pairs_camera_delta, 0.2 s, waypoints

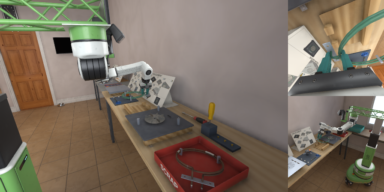R 6 -27 1211, -6 75 66, -96 14 -25, 33. Base. Camera 479, -5 -96 -29

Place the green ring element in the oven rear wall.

position x=+16 y=-10 z=-32 rotation rx=+0.0 ry=+0.0 rz=+0.3 grip=-32
